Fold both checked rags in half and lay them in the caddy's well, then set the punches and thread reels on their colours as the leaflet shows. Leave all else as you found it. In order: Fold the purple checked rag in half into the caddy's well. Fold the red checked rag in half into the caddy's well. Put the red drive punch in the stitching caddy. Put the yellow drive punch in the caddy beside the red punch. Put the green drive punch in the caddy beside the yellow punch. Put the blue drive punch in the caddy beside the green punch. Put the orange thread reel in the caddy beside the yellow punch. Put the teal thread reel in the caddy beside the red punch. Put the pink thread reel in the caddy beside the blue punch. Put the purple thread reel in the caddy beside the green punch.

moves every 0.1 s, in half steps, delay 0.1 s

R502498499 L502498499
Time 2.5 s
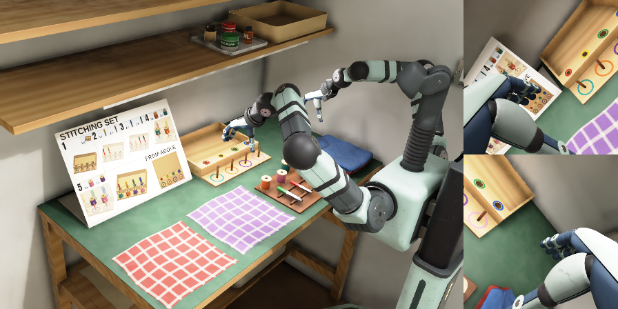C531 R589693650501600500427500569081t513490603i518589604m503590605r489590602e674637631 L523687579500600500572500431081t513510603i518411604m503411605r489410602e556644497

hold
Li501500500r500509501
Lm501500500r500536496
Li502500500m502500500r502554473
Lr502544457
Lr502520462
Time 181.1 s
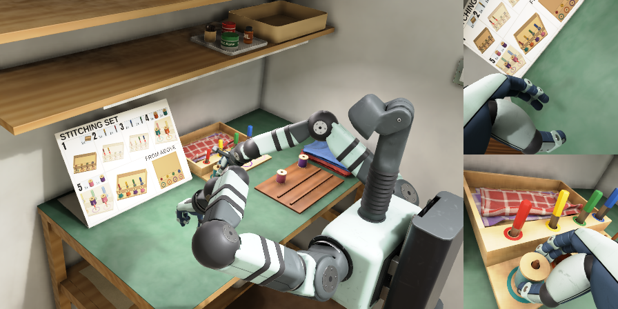C531 R507735609453588508516500599029t512517604i520559605m505559605r491536547e581657559 L490712503500600500574500433040t512486604i520434605m506434605r492466556e507654421

Rt500499500i500501500m500501500
R504500499
Ri500501500m500501500
Rt500499500i500501500m500501500
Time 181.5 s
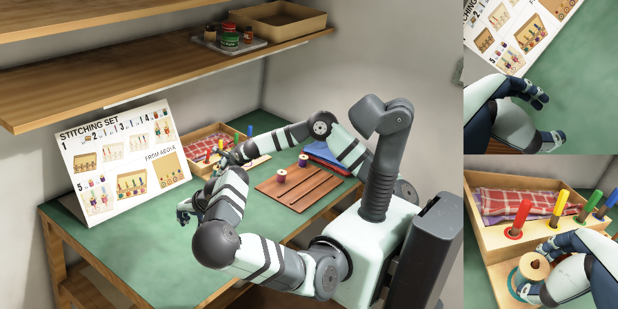C531 R508735609453588508516500599032t512516604i520560606m505560605r491536547e581657559 L490712503500600500574500433040t512486604i520434605m506434605r492466556e507654421

R504494501t500497500i500503500m500503500
R515482499t500496500i500504500m500504500
R528468496t500497500i500504500m500504500r500499502
R550458493500506500500t501500500r500499504
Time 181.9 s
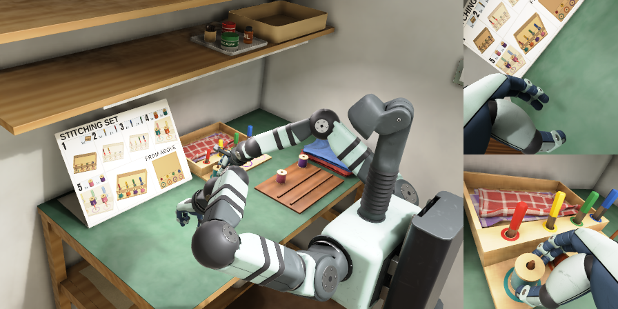C531 R509733608453588508516500599038t512513604i520564606m505564606r491536547e582655559 L490712503500600500574500433040t512486604i520434605m506434605r492466556e507654421

R575456490500512500500r500498505
R596466489501520502500t500499500i500502500m500502500r500499505
R607480489501526502500r500499504
R609488489500528500500r500500503
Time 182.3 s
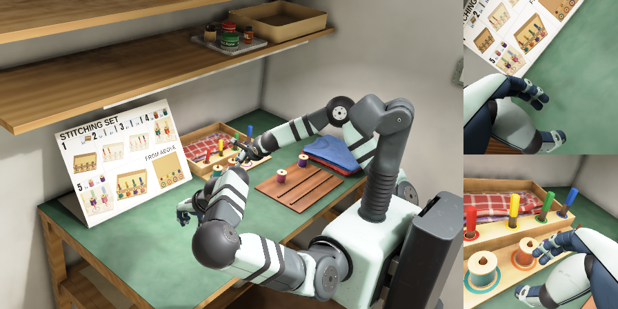C531 R526725606453587513527500596041t513512604i520566606m505566606r491534553e592644558 L491712503500600500574500433040t512486604i520434605m506434605r492466556e507654421

R610490488500530500500
R613490489500530500500
R613488489500530500500
R613488489500530500500
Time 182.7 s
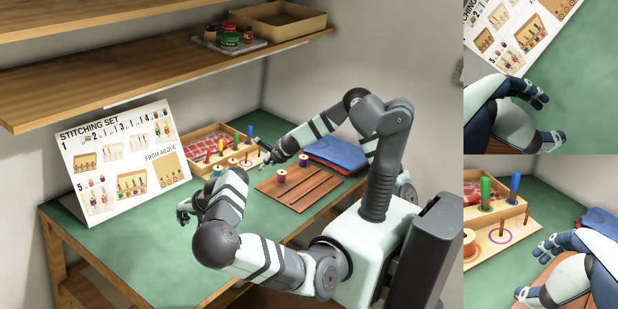C531 R550723604456587523547500588043t512511604i520567606m505567606r491534555e603637557 L490712503500600500574500433040t512486604i520434605m506434605r492466556e507654421

R605492490500528500500
R577508496500522500500
R545520501500514500500
R520516501
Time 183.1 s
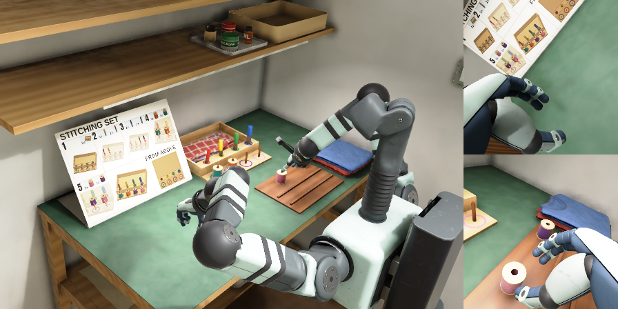C531 R569723603461586531562500578043t512511604i520567606m505567606r491534555e612632556 L491711503500600500574500433040t512486604i520434605m506434605r492466556e507654421

R506506500500502500500
hold
hold
hold
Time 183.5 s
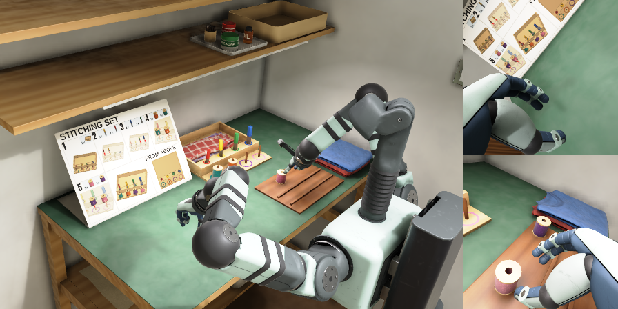C531 R571724603461586532563500577043t512511604i520567606m505567606r491534555e611633557 L490712503500600500574500433040t512486604i520434605m506434605r492466556e507654421

hold
R500500500
hold
hold
hold
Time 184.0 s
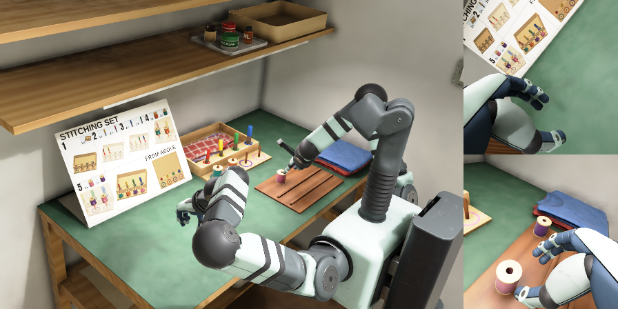C531 R570724603461586532563500577043t512511604i520567606m505567606r491534555e611633557 L490712503500600500574500433040t512486604i520434605m506434605r492466556e507654421

R497514510
R492532518
R485542522
R481542524
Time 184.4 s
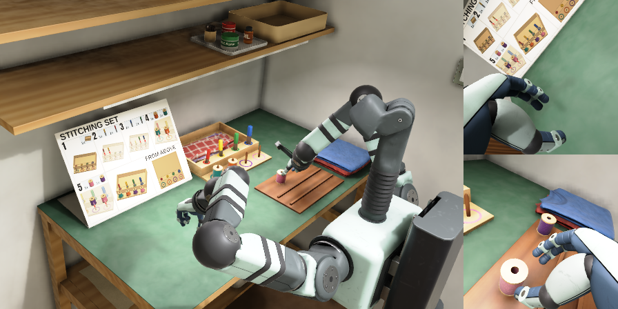C531 R569729606461587532563500577043t512511604i520567606m505567606r491534555e608635559 L491712503500600500574500433040t512486604i520434605m506434605r492466556e507654421

R485534518
R491522510500500500500
R497510503
hold
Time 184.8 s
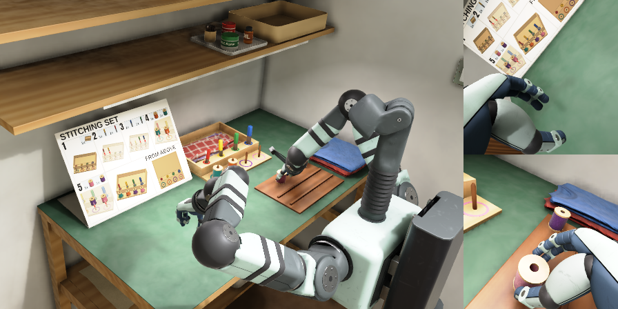C531 R565736609462587532563500577043t512511604i520567606m505567606r491534555e602641563 L490712503500600500574500433040t512486604i520434605m506434605r492466556e507654421

hold
Rt500502500i500498500m500498500
Rt500506500i500495500m500494500
Ri500495500
Rt500505500i500494500m500494500
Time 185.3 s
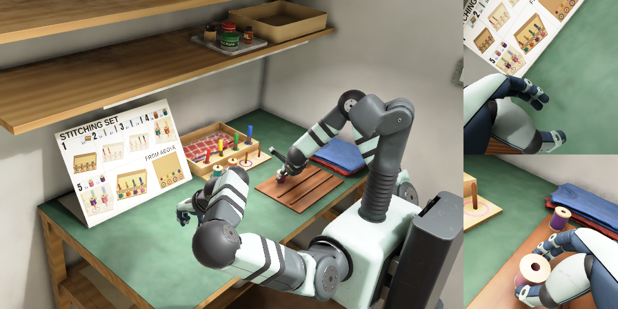C531 R565736609462587532563500577037t512514605i520564606m505563606r491534555e601641563 L490712503500600500574500433040t512486604i520434605m506434605r492466556e507654421

Rt500504500i500494500m500494500
Rt500499500i500494500m500499500
Rt500502499i499498499m500498499
Rt501508498i499498499m500497498
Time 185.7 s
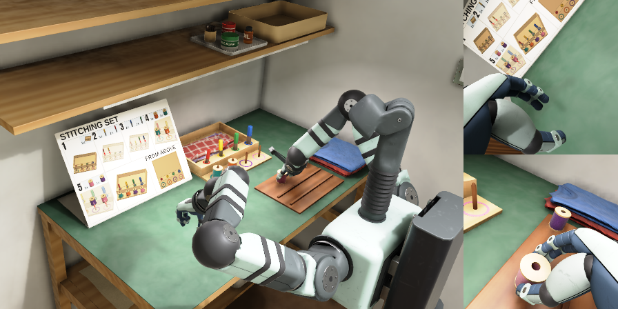C531 R565736609462587532563500577032t512515605i521558606m505560606r491534555e601641563 L491712503500600500574500433040t512486604i520434605m506434605r492466556e507654421

Rt501513498i499497499m500495498r500500497
Rt501511499
Rt500509499i500496499
Rr500500498
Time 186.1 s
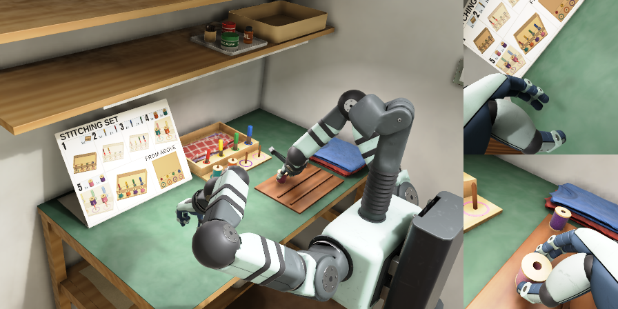C531 R565736609461587532563500577030t513517604i520559605m505560605r491534553e601641563 L490712503500600500574500433040t512486604i520434605m506434605r492466556e507654421

Rr500500498
hold
Rr500500498
R502498499
R502486499r500501498
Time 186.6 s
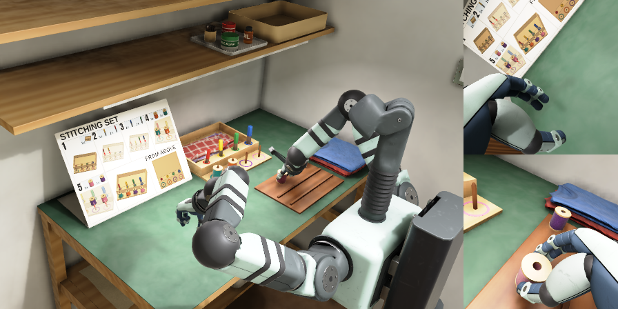C531 R565736609462587532563500577029t513517605i520559605m505560605r491534550e601641563 L490712503500600500574500433040t512486604i520434605m506434605r492466556e507654421

R503470501
R500452506498502501500
R493442517500504500500r500501498
R483450540500510500500
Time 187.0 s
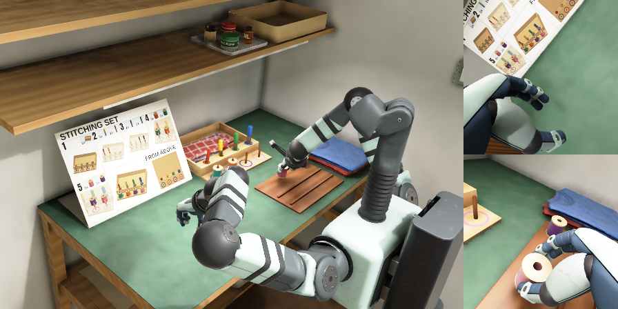C531 R565728610462587532564500577029t513517605i520559605m505560605r491535548e605638561 L491712503500600500574500433040t512486604i520434605m506434605r492466556e507654421

R472464563500516500500
R466476576500518500500
R463478581501518502500
R465478581501518502500t500511498i499495500m500494499
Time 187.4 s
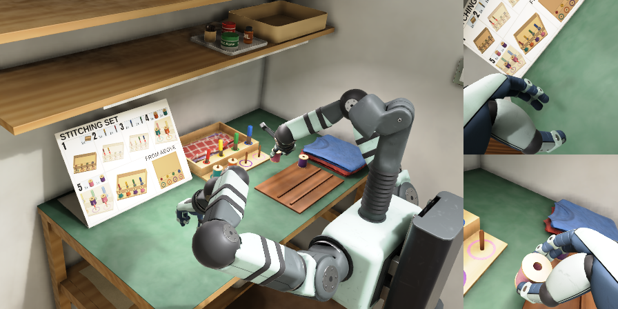C531 R558721625466587536573500569029t513517605i520558605m505560605r491536547e602640561 L490712503500600500574500433040t512486604i520434605m506434605r492466556e507654421

R466478576501518502500t500512497i499495499
R473482561501514502500t500513497i499494499m500493498
R481488541503510501500
R493492522
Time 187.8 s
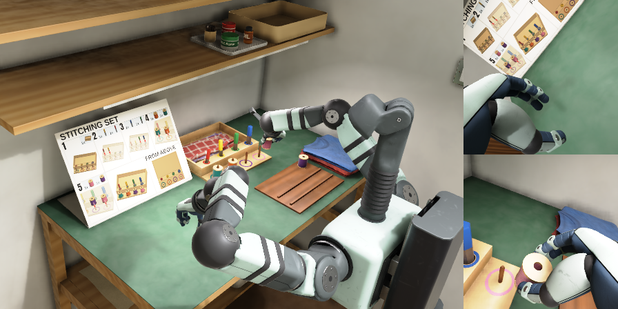C531 R551717640470587540580501559029t512518604i520558605m506560606r491536547e591649564 L490712503500600500574500433040t512486604i520434605m506434605r492466556e507654421

R500496506
Rt500511498i499495499m499494498
Rt500508498i499496499m499495498
hold
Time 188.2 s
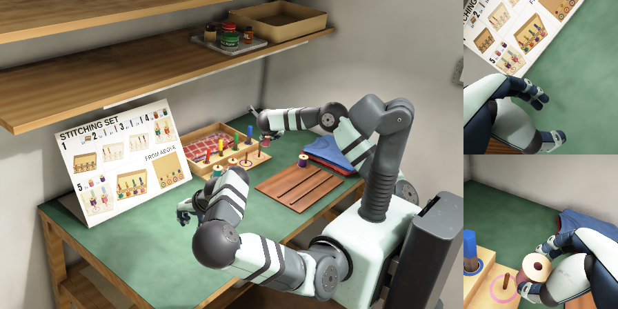C531 R550717641471586541581500558029t512517604i520558605m505560605r491536547e589652564 L491712503500600500574500433040t512486604i520434605m506434605r492466556e507654421

Rm500495499
R499500504497500499500i500497499
R497502514
R492506526497500497500
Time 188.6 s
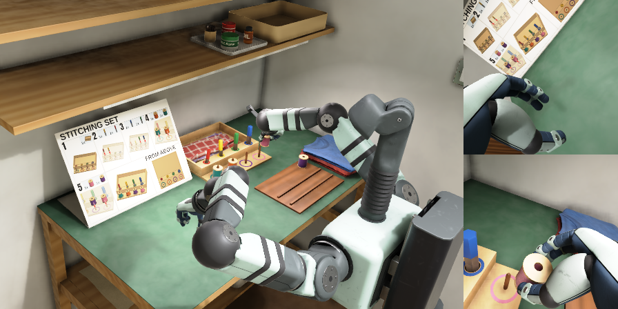C531 R550717642471587540581500558029t512517604i520558605m505560606r491536547e589653564 L491712503500600500574500433040t512486604i520434605m506434605r492466556e507654421

R488512536494500496500
R485518535494500496500
R491524522
R499528509t500509499
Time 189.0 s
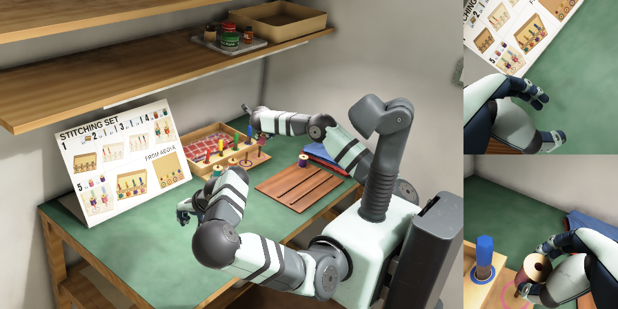C531 R547721649474589537581500558029t512517604i520558605m505560606r491536547e583663567 L490712503500600500574500433040t512486604i520434605m506434605r492466556e507654421

R504534501
R504542499
R502548499
R502544499
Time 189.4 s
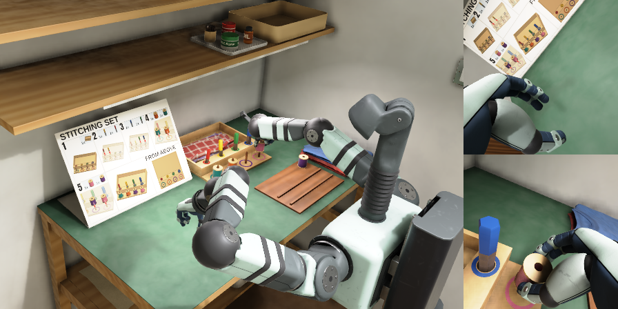C531 R547729650474589537581500558029t512517604i520558605m505560606r491536547e582667568 L491712503500600500574500433040t512486604i520434605m506434605r492466556e507654421

R504532499
R504518499
hold
hold
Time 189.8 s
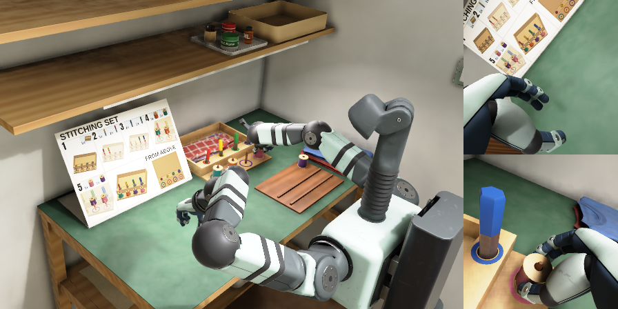C531 R547735650474589537581500558029t512517604i520558605m505560606r491536547e581671570 L491712503500600500574500433040t512486604i520434605m506434605r492466556e507654421

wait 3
R504498499
R506498498
hold
R504498499
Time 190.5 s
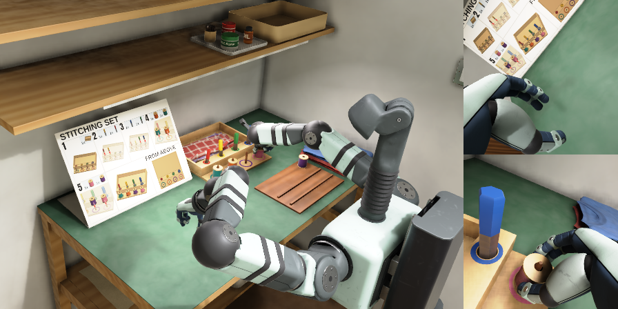C531 R547735650474589537581500558029t512517604i520558605m505560606r491536547e581670570 L490712503500600500574500433040t512486604i520434605m506434605r492466556e507654421

hold
Rt500507499i499497500m500496499
Rt500502500i500499500m500499500
R502502499t500499500i500501500m500501500
hold
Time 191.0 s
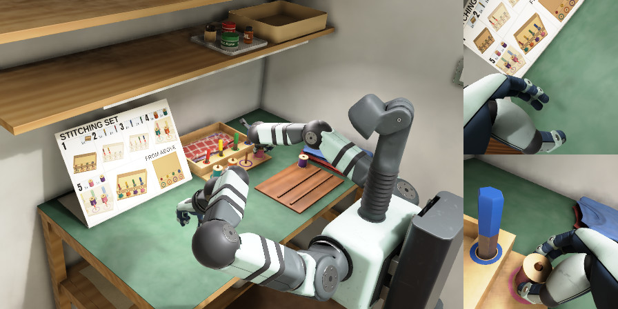C531 R547735650474589537581500558030t512517604i520559605m505560606r491536547e581670570 L490712503500600500574500433040t512486604i520434605m506434605r492466556e507654421

R504500499t500499500i500501500m500501500
R504498499i500501500m500501500
R506494498t500497500i500503500m500503500
R509482490t500496500i500504500m500504500
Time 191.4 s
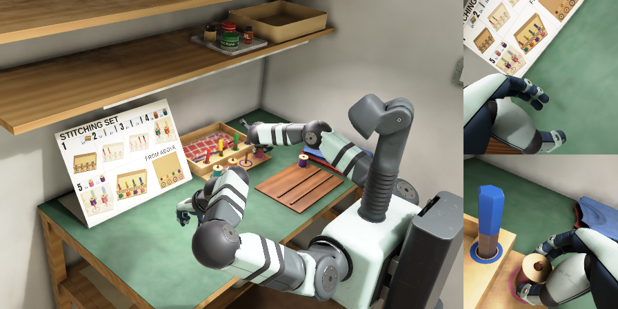C531 R547735650474589537581500558033t512515605i520560605m505562606r491536547e581671570 L490712503500600500574500433040t512486604i520434605m506434605r492466556e507654421

R519470481t500497500i500504500m500504500r500499501
R536458470500504500500t501500500i500503500r500499504
R555456459500508500500r500499504
R576466456503512501500t500499500i500503500m500501499r500499505
